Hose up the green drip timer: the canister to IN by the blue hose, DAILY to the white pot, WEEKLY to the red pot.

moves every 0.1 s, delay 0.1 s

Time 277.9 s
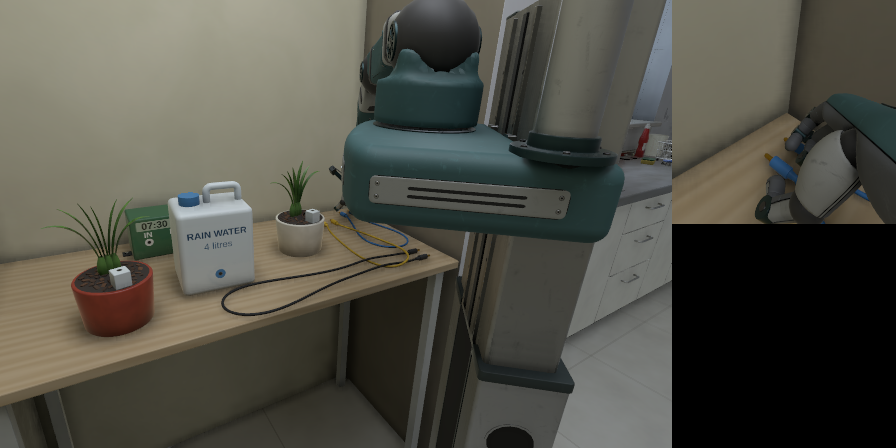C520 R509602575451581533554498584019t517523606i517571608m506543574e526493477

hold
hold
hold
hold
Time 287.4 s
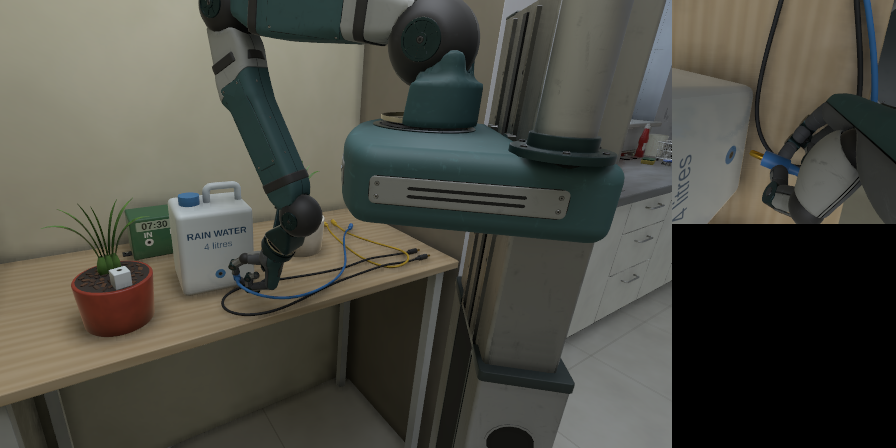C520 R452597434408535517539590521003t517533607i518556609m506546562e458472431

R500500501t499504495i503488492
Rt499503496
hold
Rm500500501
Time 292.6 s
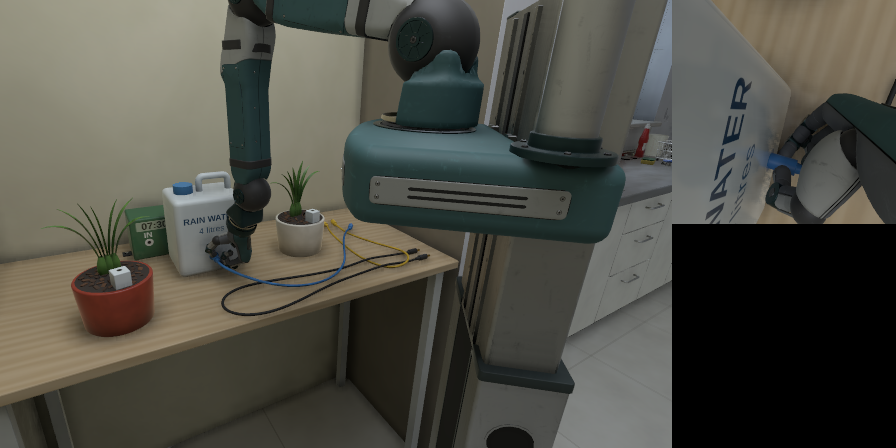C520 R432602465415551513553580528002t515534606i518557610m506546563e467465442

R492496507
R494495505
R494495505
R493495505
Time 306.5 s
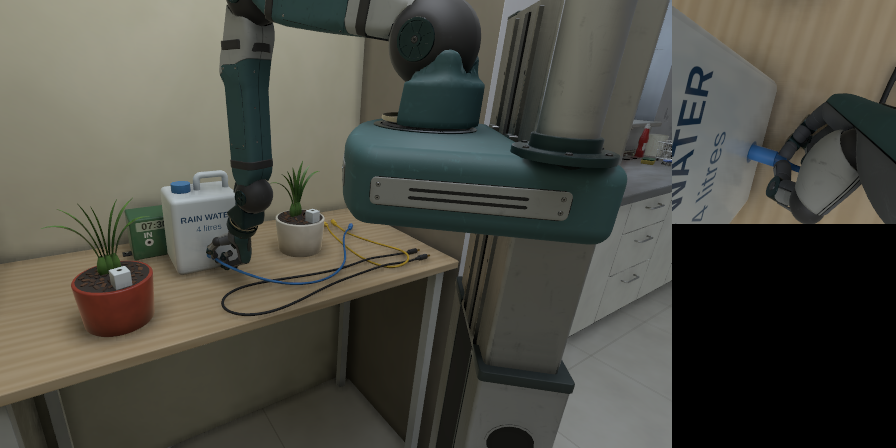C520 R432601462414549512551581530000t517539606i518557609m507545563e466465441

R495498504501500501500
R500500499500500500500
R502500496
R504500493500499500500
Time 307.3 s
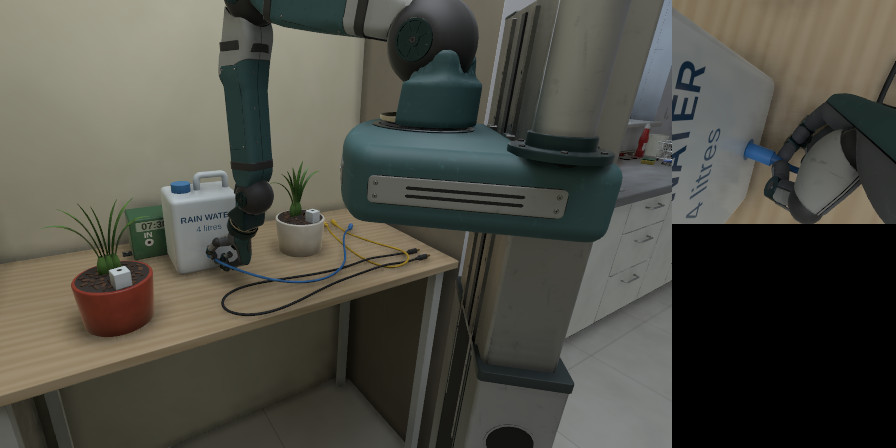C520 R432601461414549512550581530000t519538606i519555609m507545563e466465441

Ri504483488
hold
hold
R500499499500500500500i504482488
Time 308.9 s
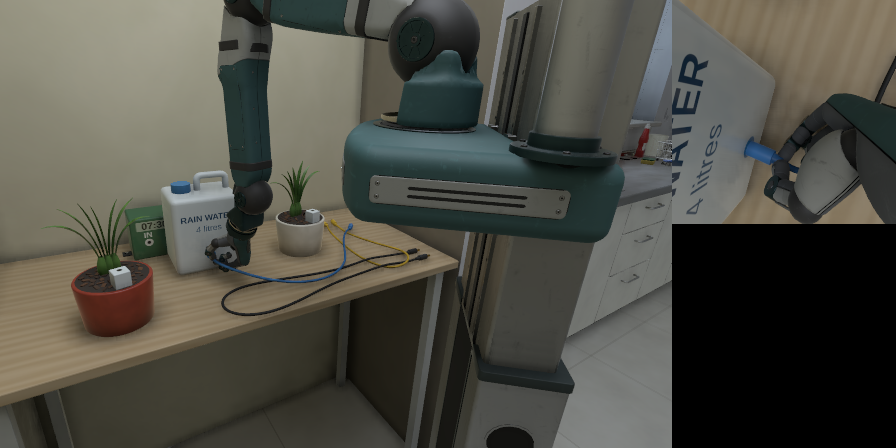C520 R432601460414549511550581530000t519538606i518555609m507545563e465465440

R503499500t501513492i504484489
R505499499t499503498i501496495m500499504
Rt498487501i499514498m500498508
R506498498t497480502i498522498m500499507
R515494495500501499500t496479501i497523499
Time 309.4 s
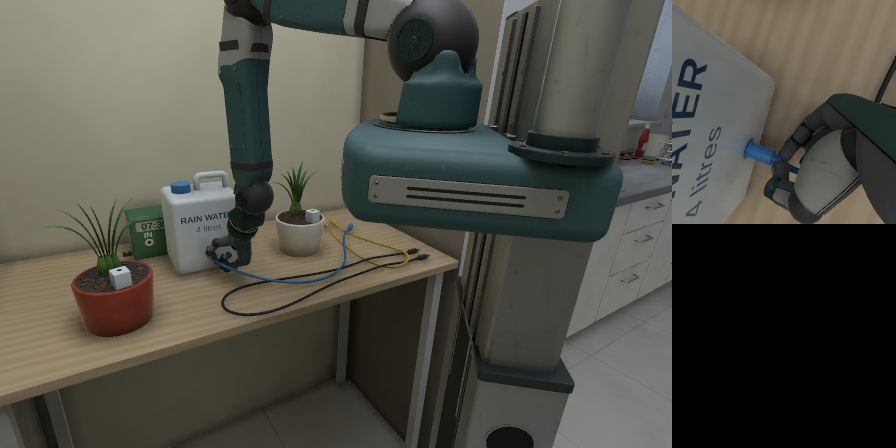C520 R432601460414549511550581530000t519536606i518558608m507543566e466465440

R523488494t499487501i499512500m500501505
R529480490502499499500t500495499i499503500
R530472487505495499500t501499499
R522468491507490498500i500499500
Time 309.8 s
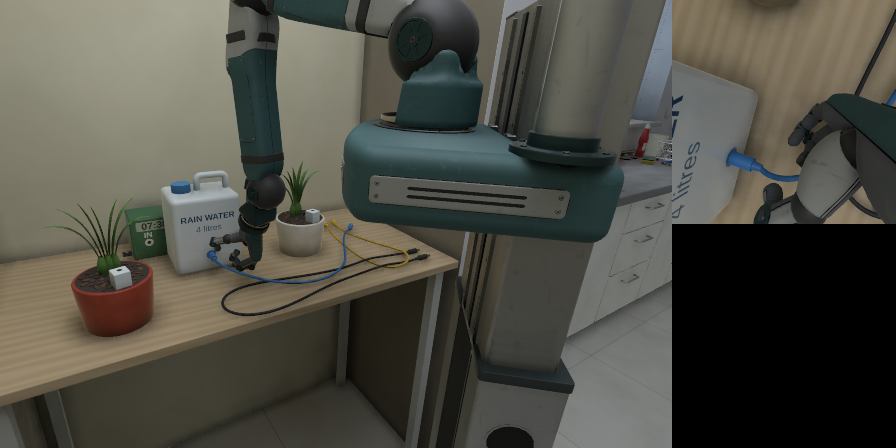C520 R441596458414550512551580531030t516516608i516578607m507544573e468460442

R511467497509486497500
R503467501510484496500
R499468503510484496500
R497470504510485496500
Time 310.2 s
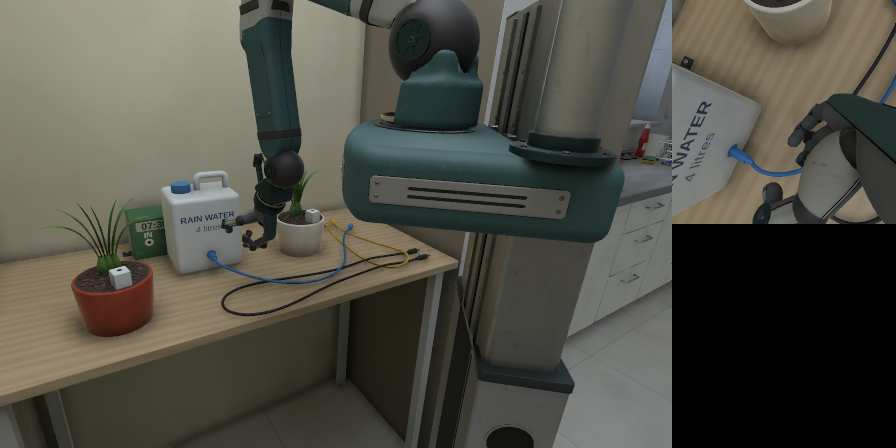C520 R447583456415552503547573550029t516516607i516577607m507544574e474448441

R496472504510485496500
R495473506511485496500
R494473506511485495500
R493474507511485495500
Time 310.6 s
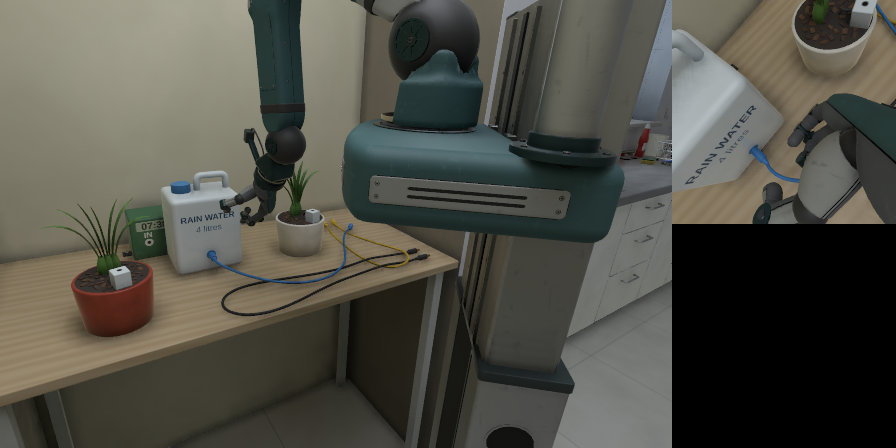C520 R446571458418557493537561570029t516516607i516577607m507544574e480437438

R492475508511485495500
R491477509511486495500
R490477510511486495500
R490479511511486494500
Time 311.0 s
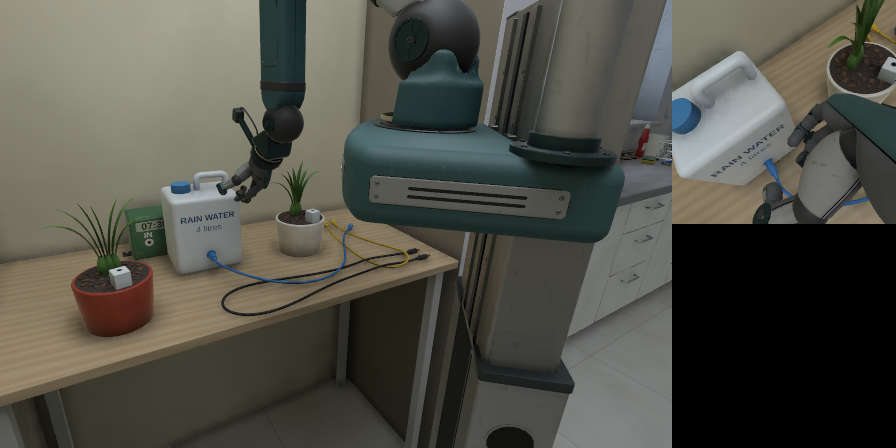C520 R443560461425564486524547585029t516516607i516577607m507544574e486428435

R489479512511486494500
R488480512511486494500
R487481513511486494500
R487482513512486494500
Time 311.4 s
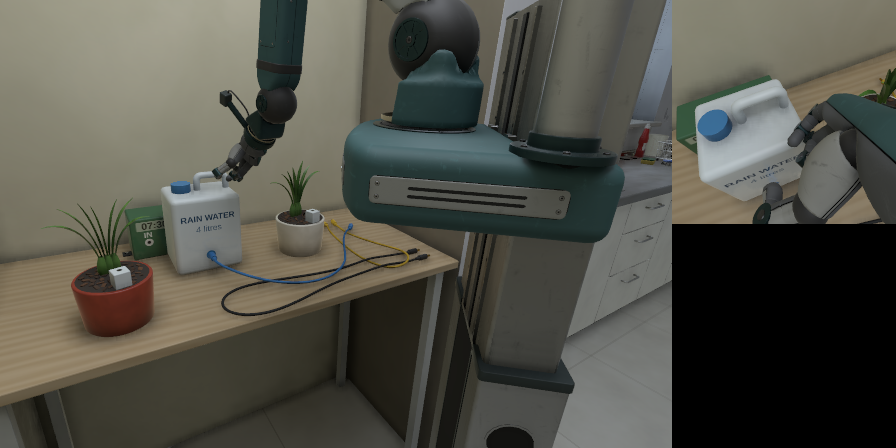C520 R439552465434573483508530595029t516516607i516577607m507544574e490422431

R487482514512486494500
R487484514512487494500
R487484515512487494500
R487485515512487494500
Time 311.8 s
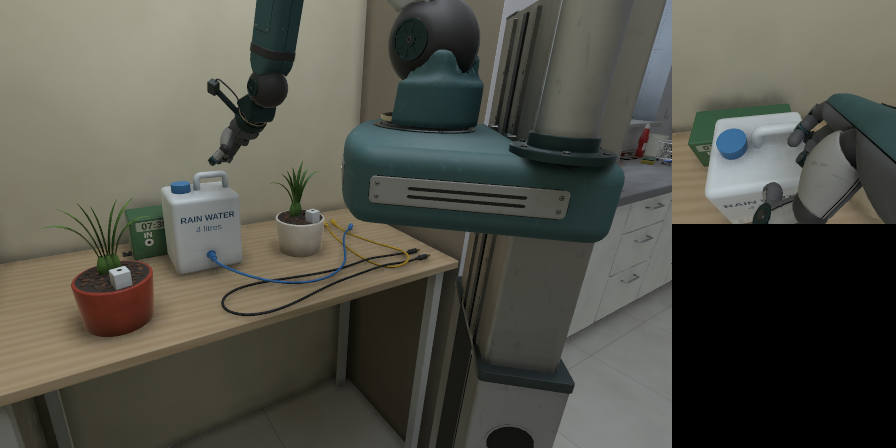C520 R434545471443581484491513599029t516516607i516577607m507544574e493419429

R487486514512487493500
R486487514512487493500
R486489515512487493500
R486492515512488493500
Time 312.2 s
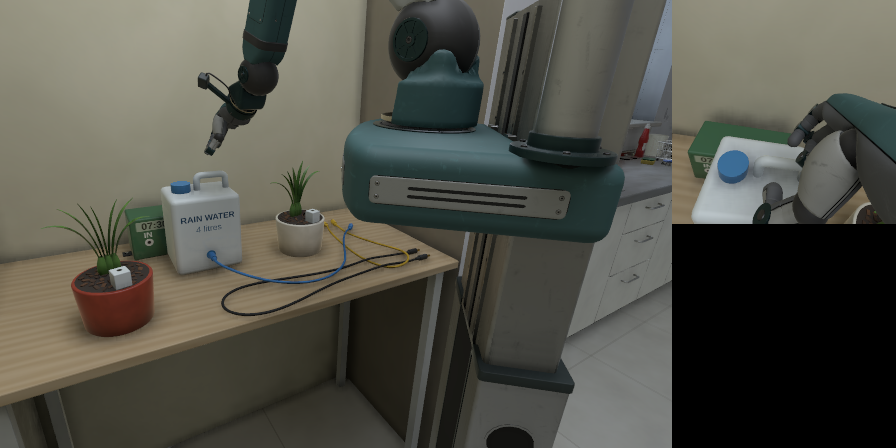C520 R428539477454588489472498596029t516516607i516577607m507544574e494418428

R487496514512488494500
R488506512510490494500
R491516510508492495500
R495521505
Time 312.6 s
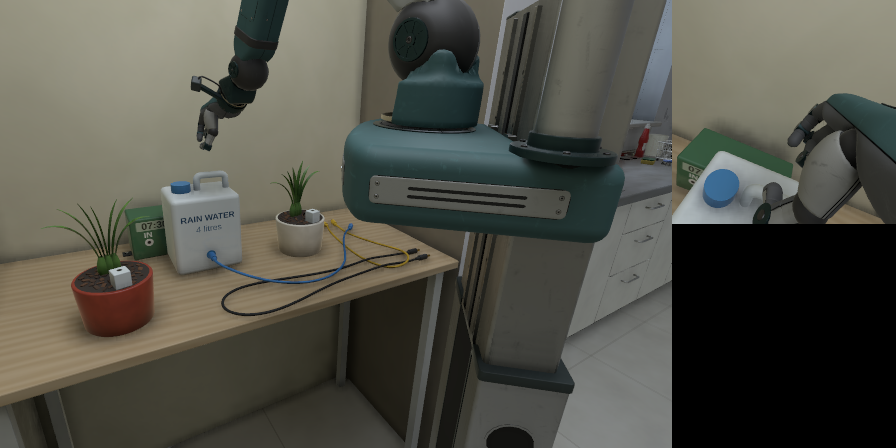C520 R423538483463593497455485588029t516516607i516577607m507544574e492420430

R499520501502498500500
R501513499
hold
R500500500
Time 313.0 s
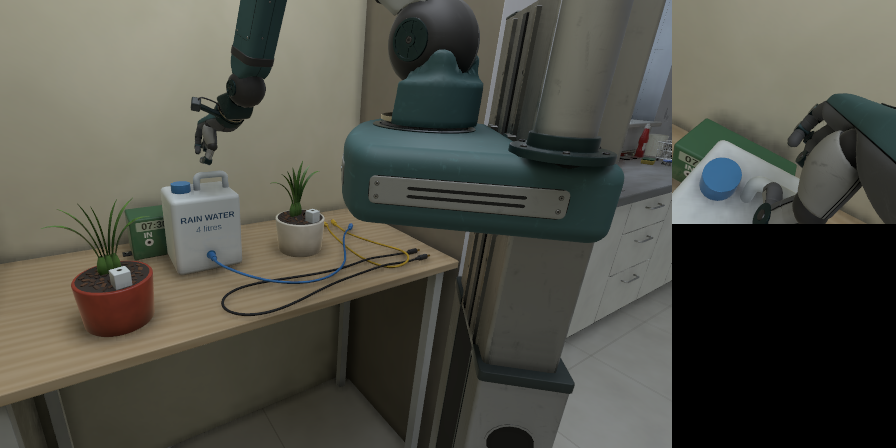C520 R422546484465594500451482586029t516516607i516577607m507544574e488425433

R500499501500500500500
R500501501t500505499i500495500
R498509502
R497517503t500505500i500495500
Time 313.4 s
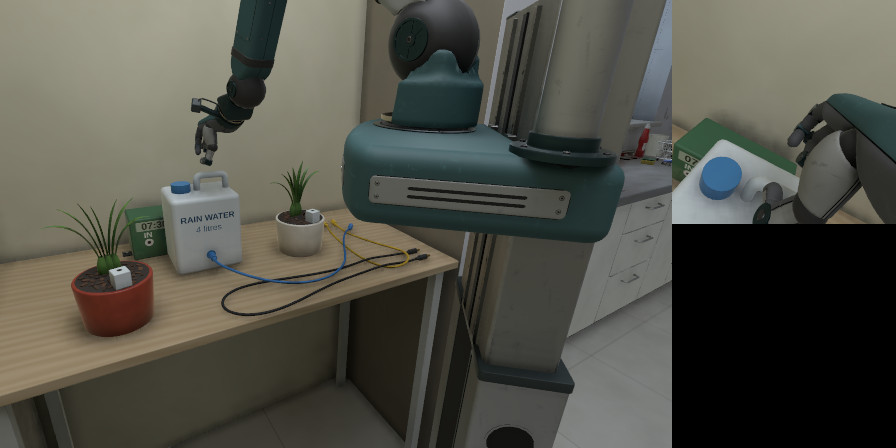C520 R422546484465594500451482586028t516517607i516576607m507544574e488425434

R497522503499500500500t500500501i500499500
R499521502t501505499i501495498m500500498
R500516500t500499500i500498500m499500500
R501511499t500506498i501492498m500500498
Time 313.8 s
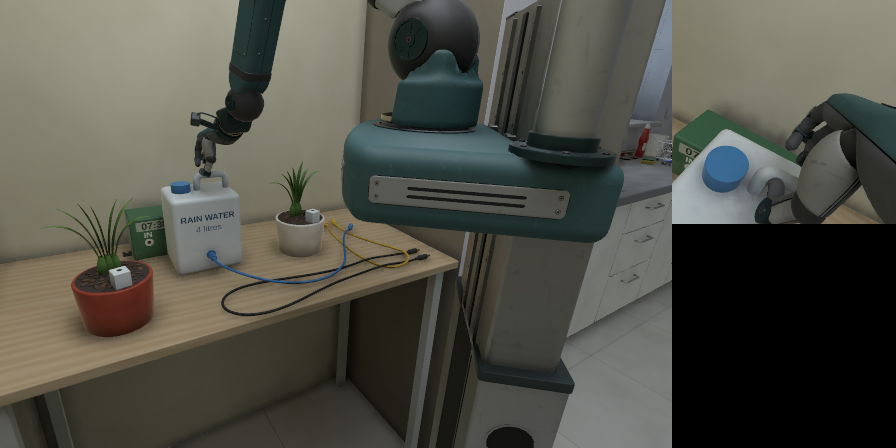C520 R421554485466594499452483586021t516521607i517572607m507544574e484431437

R501506500t500500501i500502501m500500501
hold
R500500500t500498501
hold
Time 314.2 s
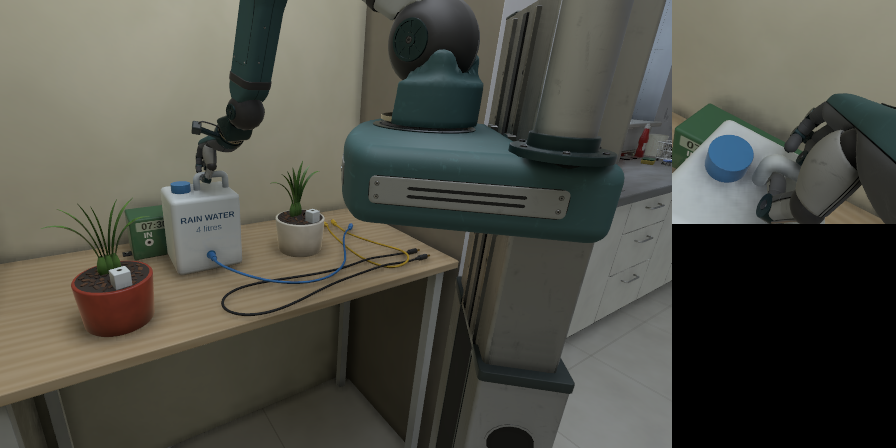C520 R421557485466594499452483586018t517524607i517570607m506544574e483434438

R500500500500500500500
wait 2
R500500501
hold
R500501500
hold
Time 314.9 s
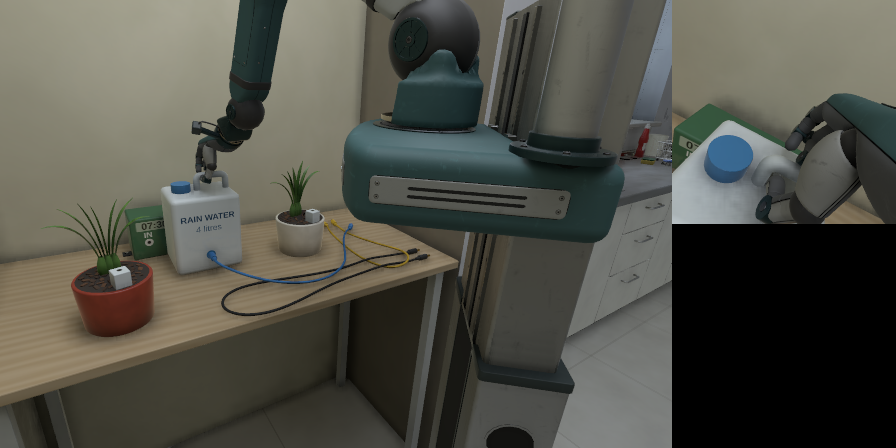C520 R421557485466594499452483586020t517523607i517571607m506544574e483434438

R500500500
Rt501505500i500495501
hold
hold
Ri501494500
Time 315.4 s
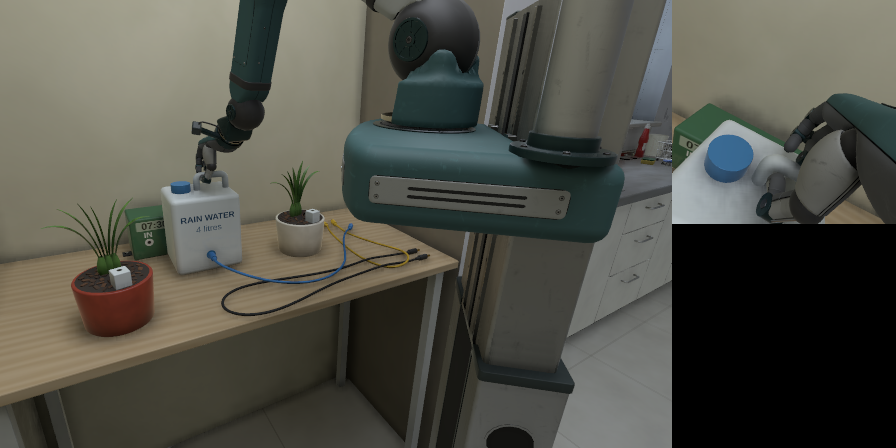C520 R421558485466594499452483586015t517526607i517568608m506544574e483434438

Rt500501500i501494500
Rt500497500i501494500
Ri500494500
Ri500494500
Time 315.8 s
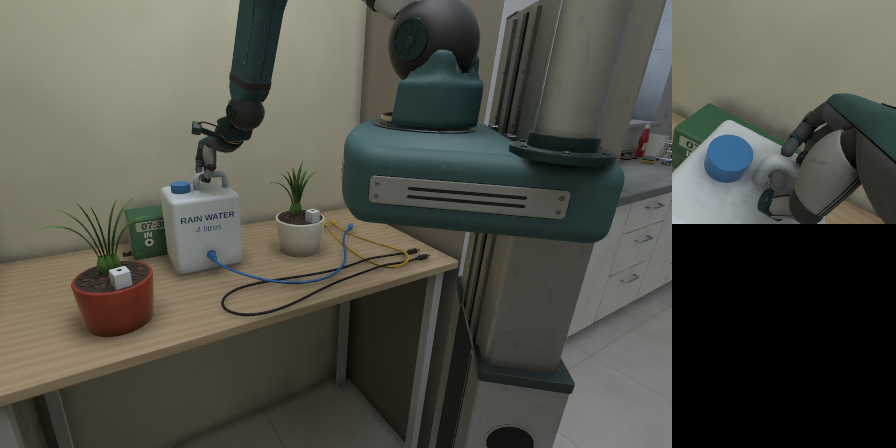C520 R421558485466594499452483586010t517528607i518562608m506544574e483434438

Ri501494500
Rt500501500i501499499
Rt500506498i501495496m500500499
Rt501513495i502489492m500500497
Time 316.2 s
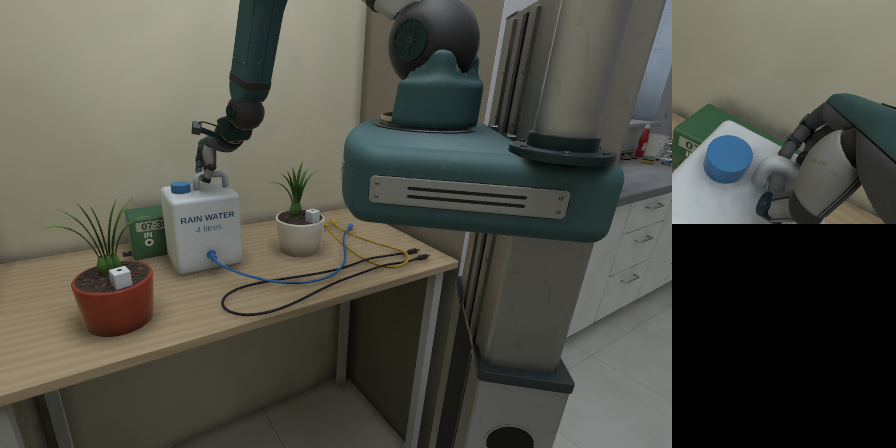C520 R421558485466594499452483586010t517526607i519557609m506544574e483434438

Rt501519492i503483489
Rt502517492i504483488m500500497
Rt502519490i504480486m500500497
Ri504479485m500500497
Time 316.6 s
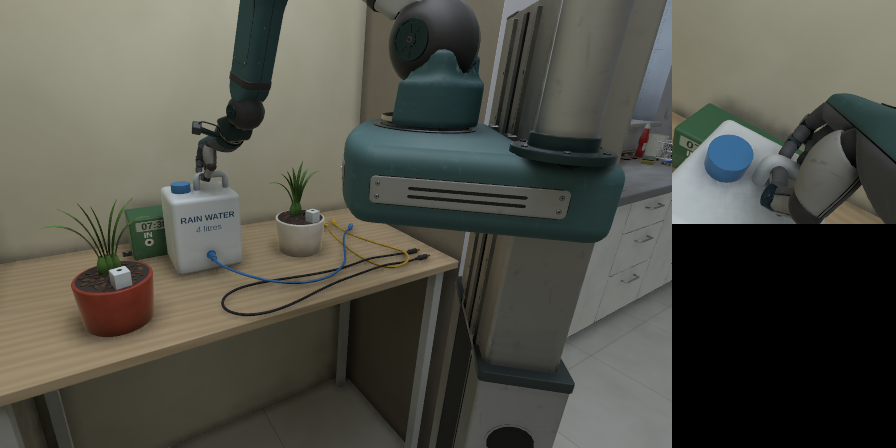C520 R421557485466594499452483586004t518532606i519557608m507544571e483434438

Ri505478485m500500497
Rm500500497
R502501497
R506500489498500499500m500500497
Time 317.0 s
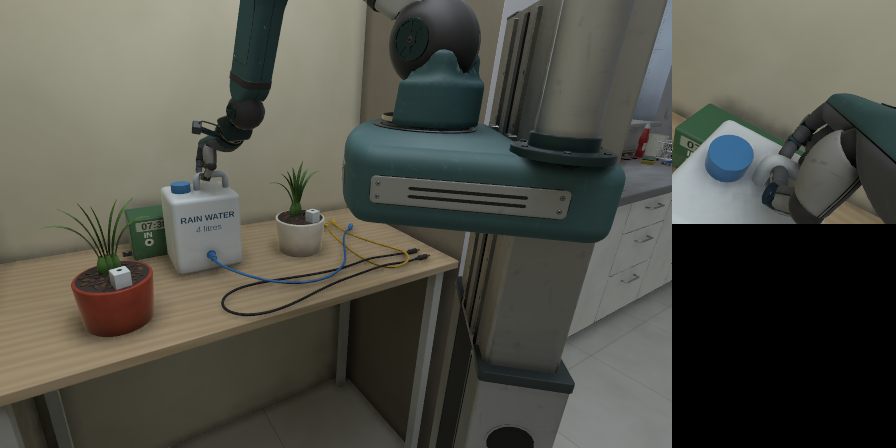C520 R421557485466594499452483586003t517533607i518558609m507544567e483434438

R511500478496500498500
R517500468496500498500
R520500463496499498500i505477483m500501498
R520501463495499497500
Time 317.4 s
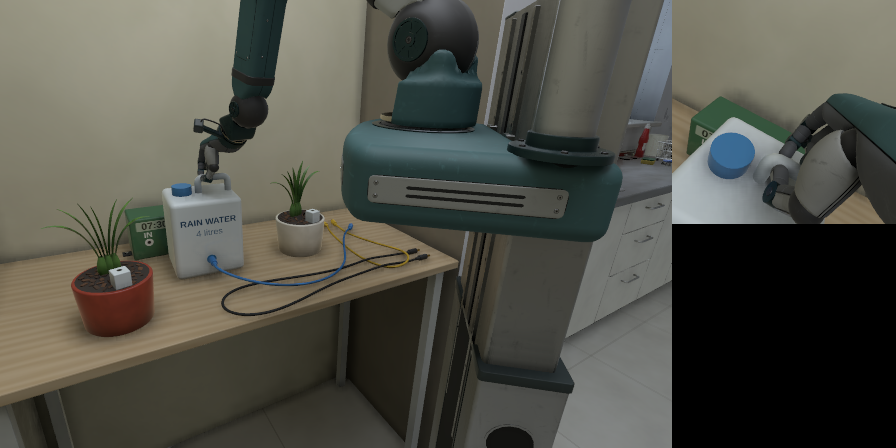C520 R425557477467594495451487586002t517534607i518558610m507544564e484430436

R519501463495499497500
R519501462495499498500
R520501461495499498500
R519501462494499497500
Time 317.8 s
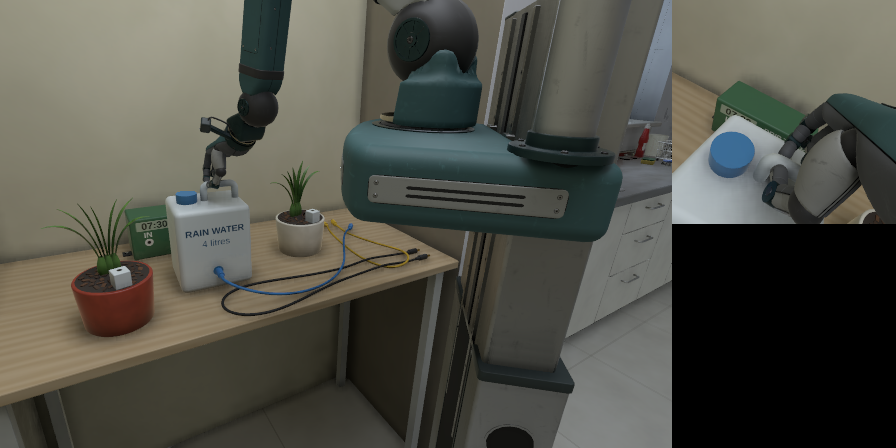C520 R433557463470595489450494586003t518533607i518558610m507545563e485426431

R518501463494499497500
R517501464495499498500
R515502469496499498500
R512501475497499498500
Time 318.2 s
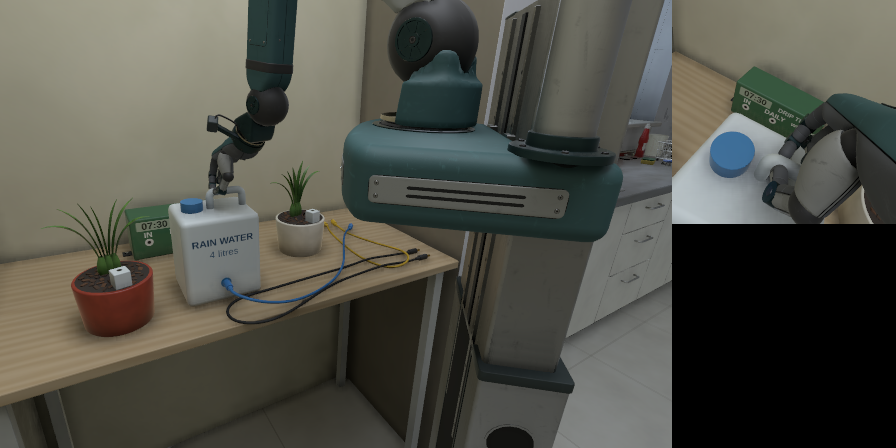C520 R440557451473595483449501586003t518533607i518558610m507545563e487422427

R509502482
hold
R502500494499500499500
R502500496
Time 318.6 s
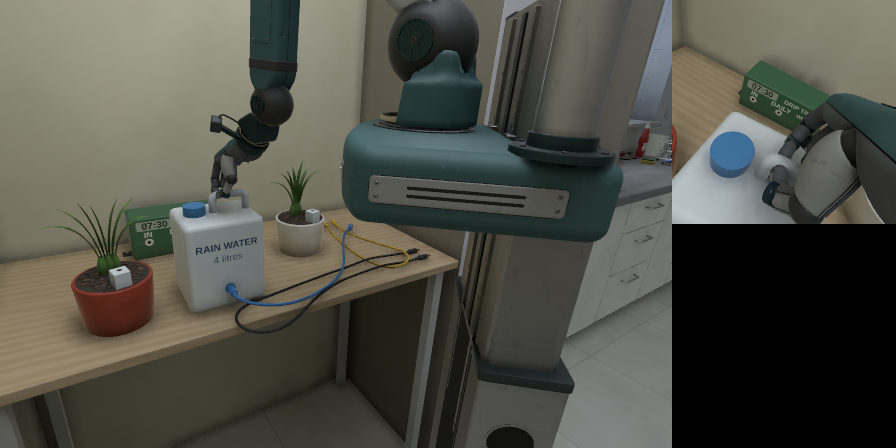C520 R443557446474595480448504586003t517533607i518558610m507545563e487421425

hold
hold
R500499499500500500500
hold
hold
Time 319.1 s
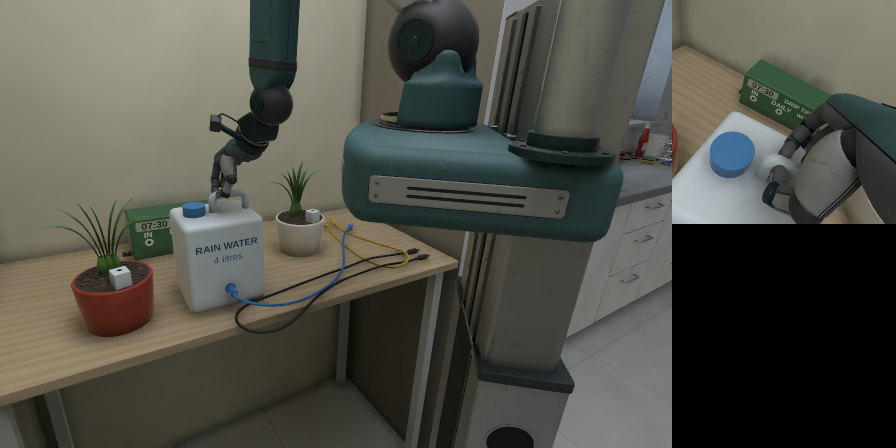C520 R443557446474595480449504586003t517533607i518558610m507545563e487421424

hold
R500500500
hold
hold
hold
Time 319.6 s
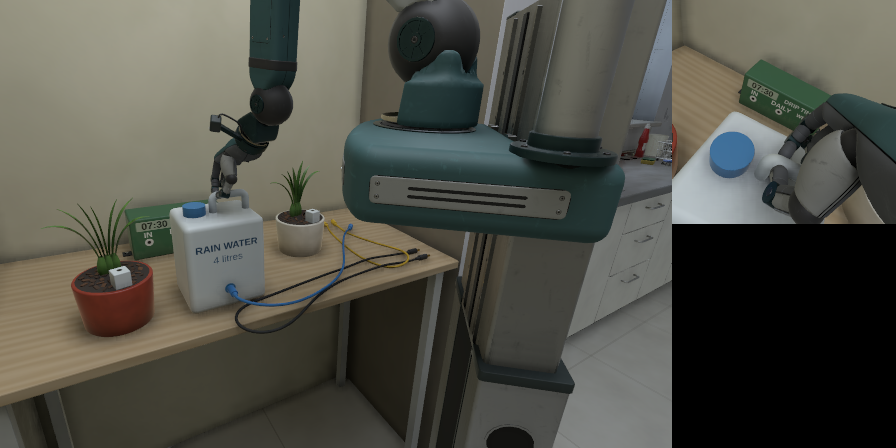C520 R443557446474595480449504586003t517533607i519558610m507545563e487421425

R501500498t501512493i503483488
R501500496t500504498i501494497
Rt500498500i500501500
R502501496t500496501i499503500
Rt500494501i499506499m500500501
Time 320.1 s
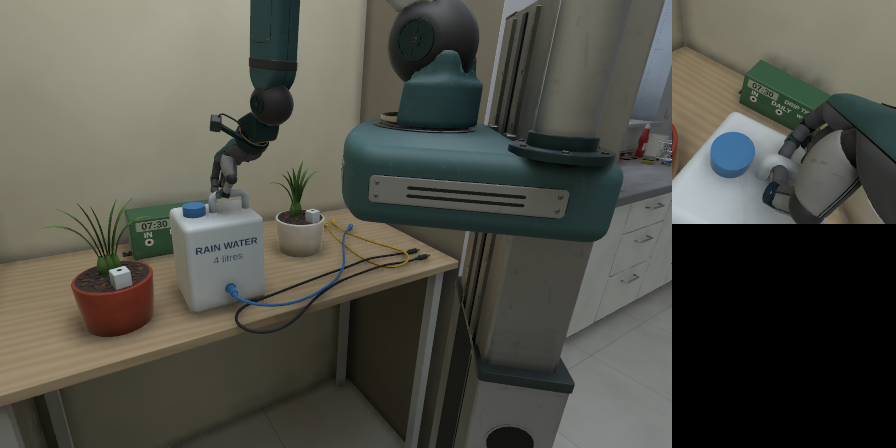C520 R443557446474594480449504586004t517533607i519559610m507545563e487421424

R502499499t499488500i498515498m500499505
R504489502500501499500t499492500i498514497m500498507
R507476505500502499500t500495499i499509498m500498508
R515467512501503499500t500500499i500500499m500500506
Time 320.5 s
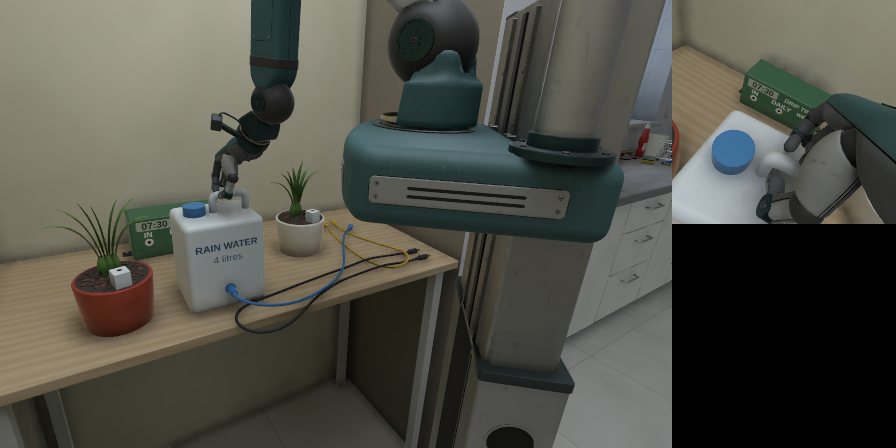C520 R444556445475595480449505586021t517522607i517572608m507544567e489419424

R523468520502505497500i500497501
R531480528503505495500m500501502
R537495534504504493500
R540506537505503493500i500499500
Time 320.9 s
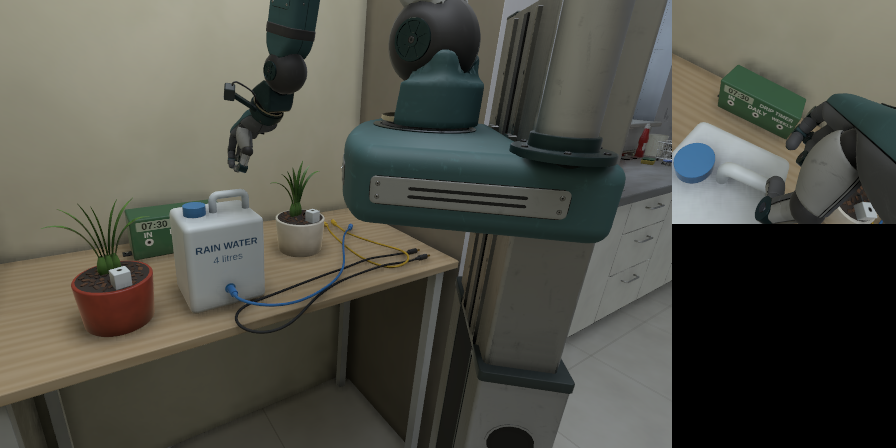C520 R452544453477596483454504589021t517522606i517572608m507544573e502410420

R541512537505503493500m500500501
R542516536505503493500
R542518535506503493500
R543520535506502492500
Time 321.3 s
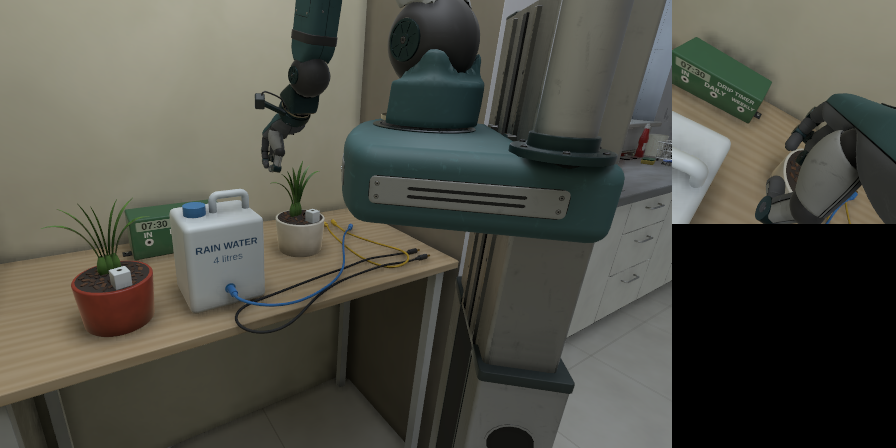C520 R468548469486599491459502591020t517522606i517572608m507544574e506412428

R543520535506502492500
R543521535506502492500
R542521535506501492500
R542522535506500491500
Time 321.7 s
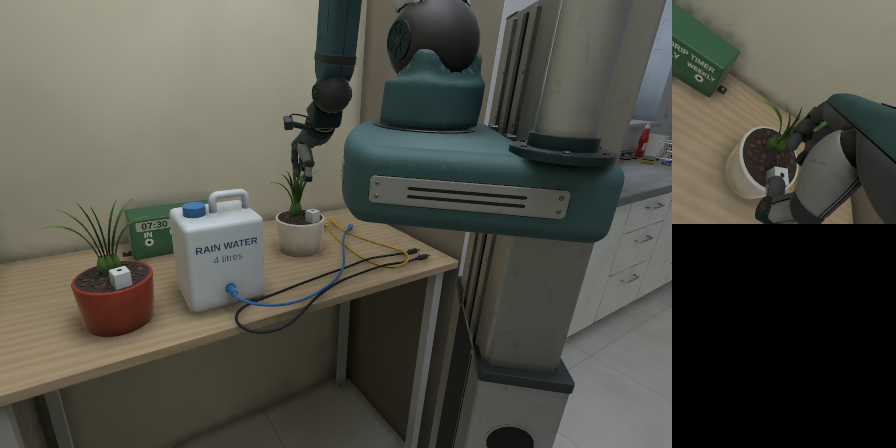C520 R484556483495600500461498592020t517522606i517572608m507544574e510418441

R541522535506500491500
R539523536505499491500
R537523538505498491500
R534523541505496490500
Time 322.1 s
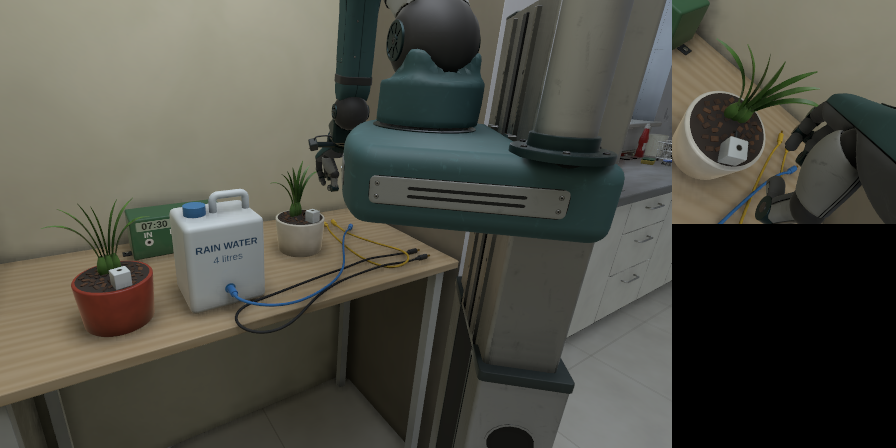C520 R500565499507599508461496592020t517522606i517572608m507544574e516427453

R529522543505495490500
R524522545505493489500
R520522547505492489500
R516523548505491489500
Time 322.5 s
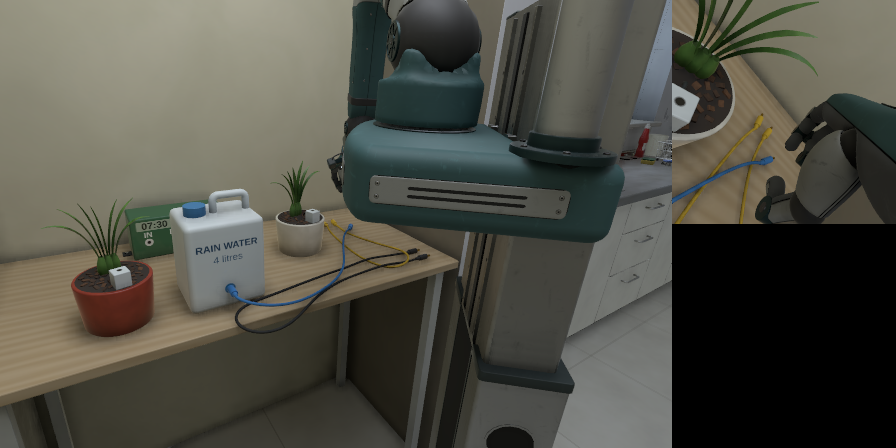C520 R511574517521597515454496588020t517522606i517572608m507544574e521438463

R513524548505491489500
R510527547505490489500
R508531545504491490500
R505534536504492492500
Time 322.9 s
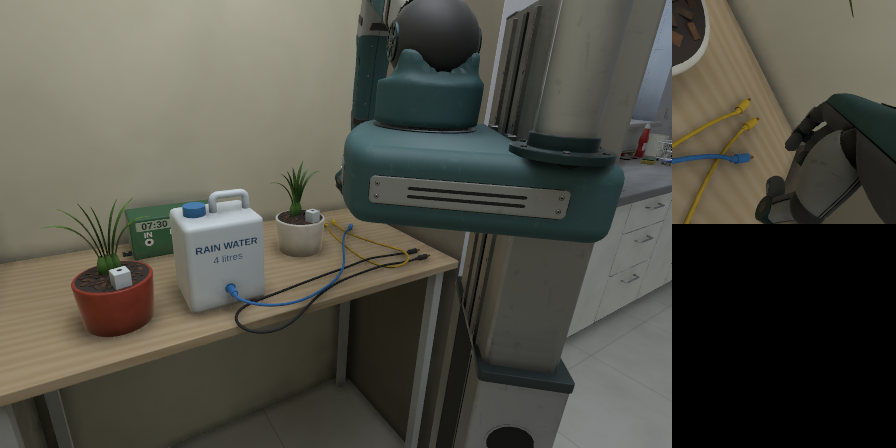C520 R517584538533591525442498581020t517522606i517572608m507544574e523453471

R502535526503494494500
R500531513
R499524504501499499500
R499513500
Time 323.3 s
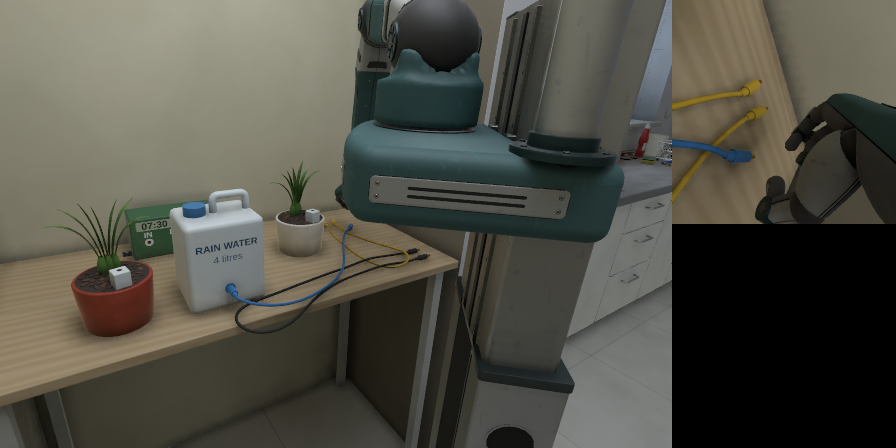C520 R518598549538587531436501576020t517522606i517572608m507544574e524470476

hold
hold
hold
hold
hold
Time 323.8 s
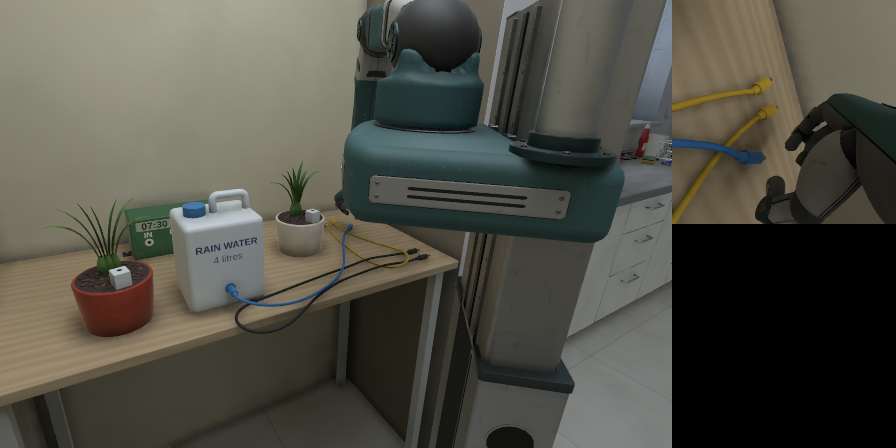C520 R518601550538587532435501576020t517522606i517572608m507544574e524473476

R499501499
hold
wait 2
R499512502
R499524503501499500500
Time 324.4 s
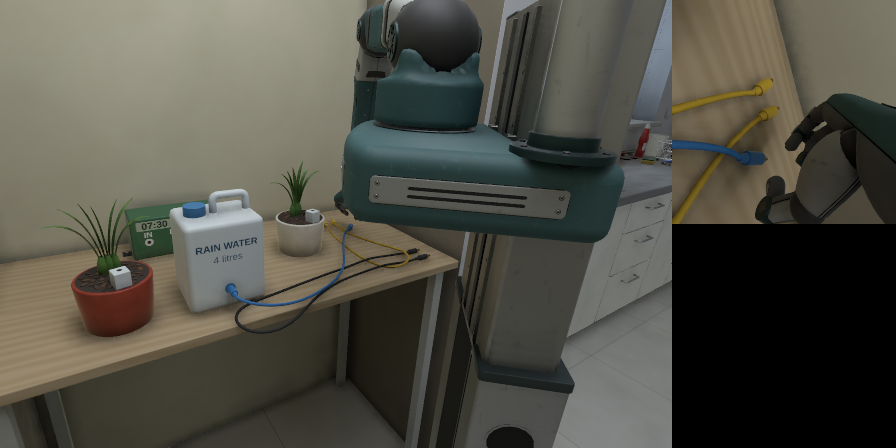C520 R518601549538587532435500576020t517522606i517572608m507544574e523473476

R499525502
R499518501
R500509500
R500504499500500500500
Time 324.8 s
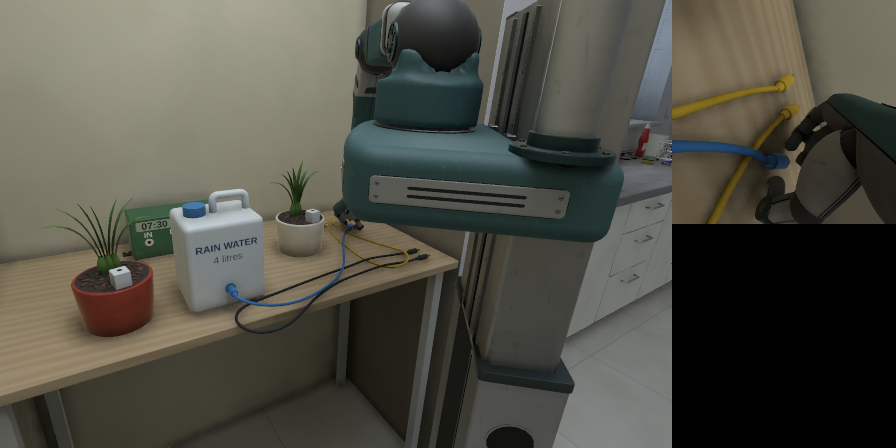C520 R518610550538586533435500576020t517522606i517572608m507544574e523483477

hold
hold
Rt501505500i501495500
hold
Ri501495500
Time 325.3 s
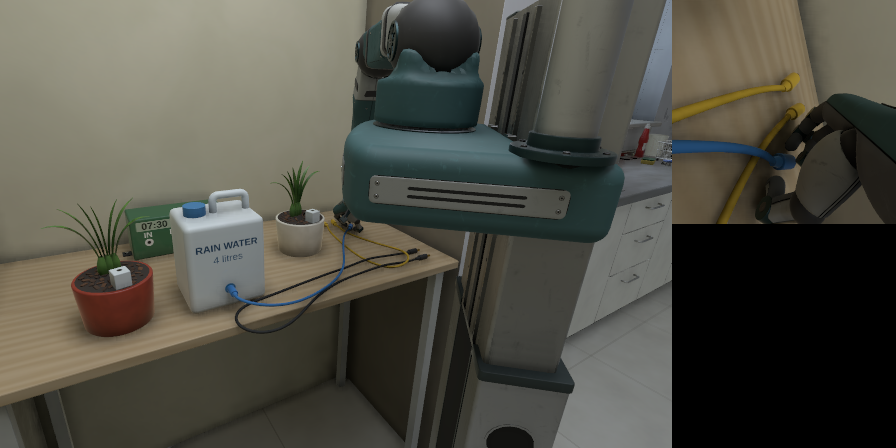C520 R518611550538586533435500576019t517523606i517571608m507544574e523484477

Ri500495500
Rt500501500i500495500
Rt500502500i500495500
Rt499500500i501495500
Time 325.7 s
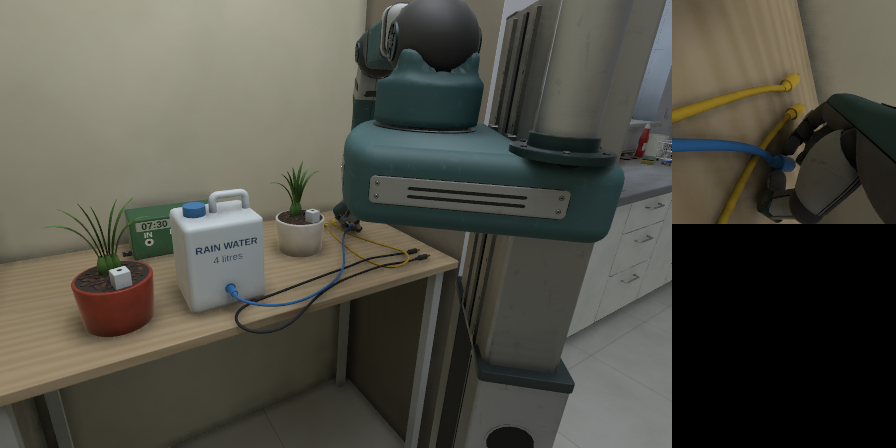C520 R518611550538586533435500576011t517527607i518564608m507544574e523484477

Rt500502499i501497498
Rt501510496i502491495m500500497
Rt502518492i503486491
Rt502518491i503485491m500500497
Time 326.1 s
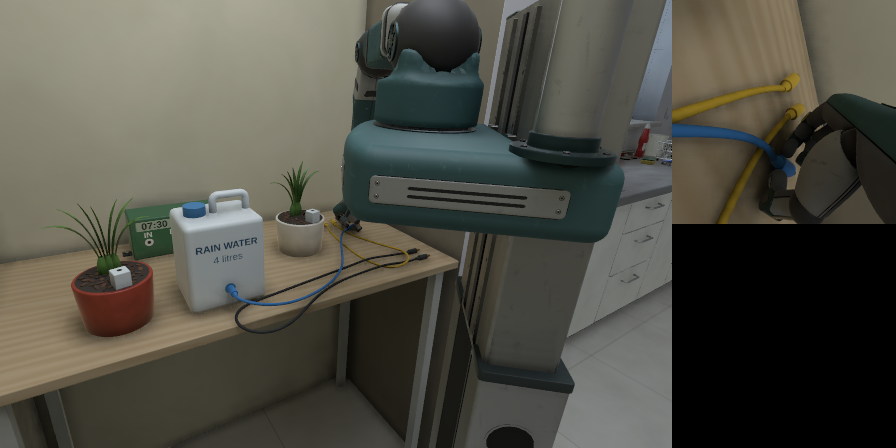C520 R518611550538586533435500576006t517530606i519559607m507544574e523484477

Rt502517492i502484490m500500497
Rt502517492i501482490m500500497
R501500500t503518491i503481489m500500497
R503500499t503518490m500500497
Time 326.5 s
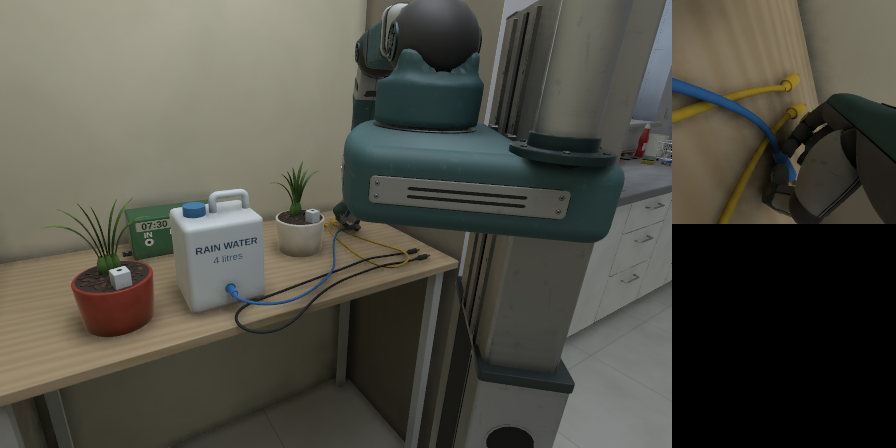C520 R518611550538586533435500576003t518533606i519559608m507544569e523484477

R508500496500501500500i503481487m500500497
R511500493500503501500
R509501494498504503500t502518489m500500497
R505501497497506504500
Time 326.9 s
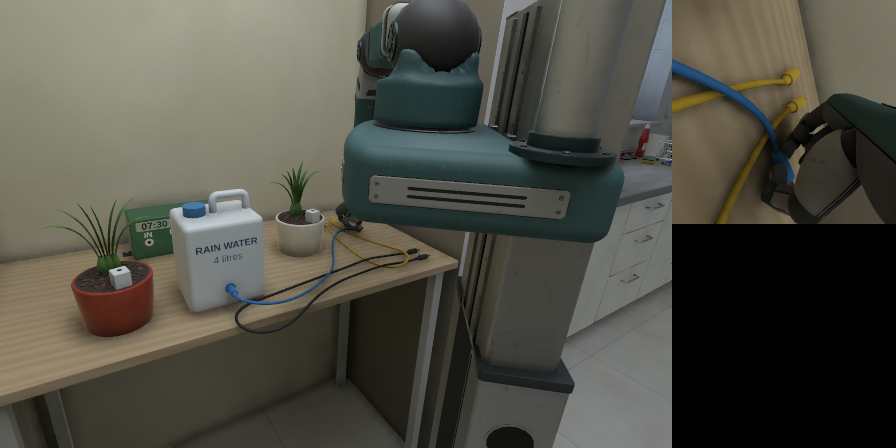C520 R520611549539587532436500577002t519533607i519558608m507544566e525483477

R502502498496507505500
R501502498496507506500m500501498
hold
hold
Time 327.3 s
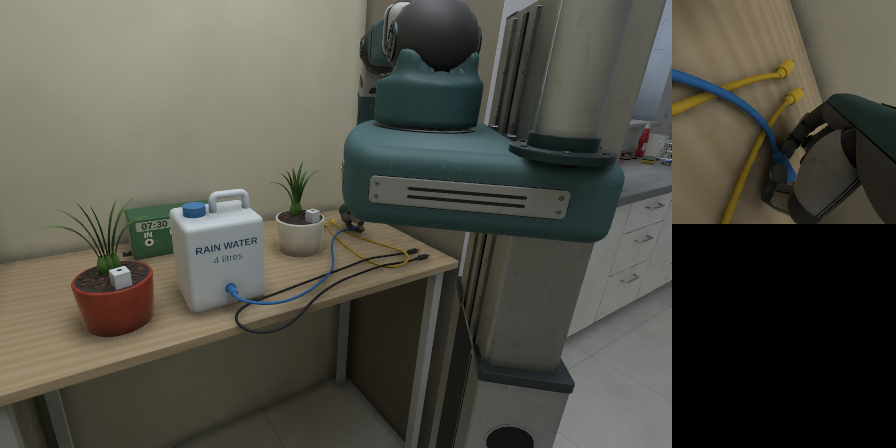C520 R521611548535591524444500583002t519534606i519558608m507544564e526482477

hold
R501492500
R500480499
R499465495
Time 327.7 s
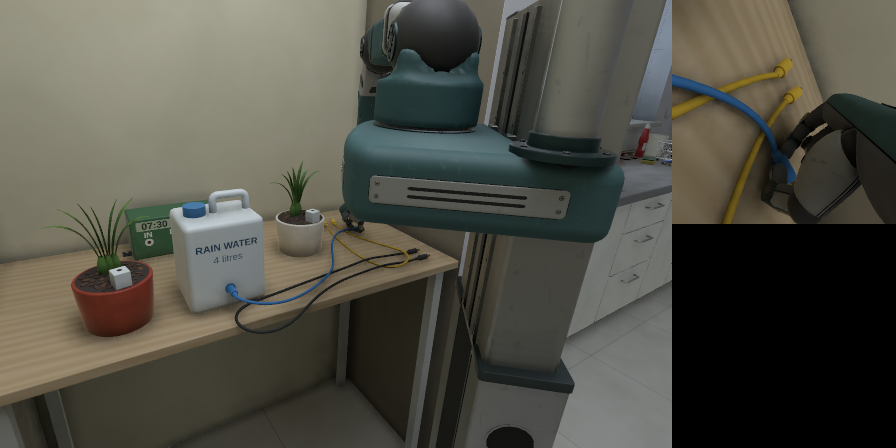C520 R521611547534591523445500583003t519534607i519558608m507545562e526481477

R498457488500499499500
R497453481500498499500
R495453474500497499500
R493454469501496498500
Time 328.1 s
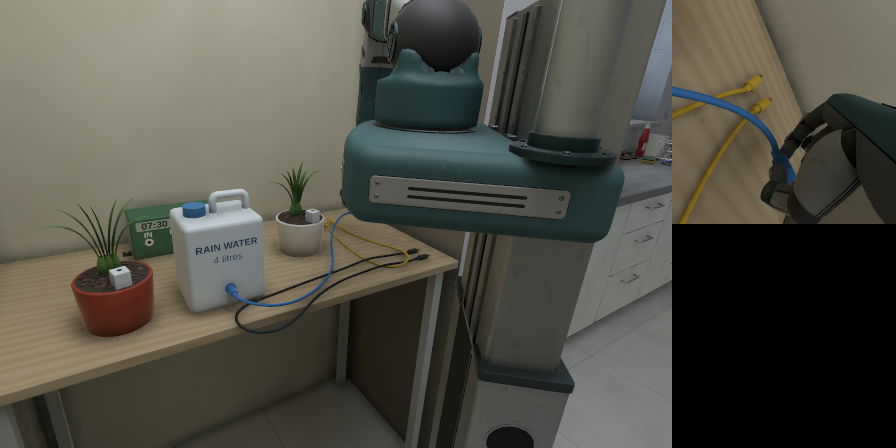C520 R521594543534591524443500582003t519534607i519558608m507545562e525463475

R491455467501495498500
R489457465500495498500
R487459464500494498500
R483462463500492497500
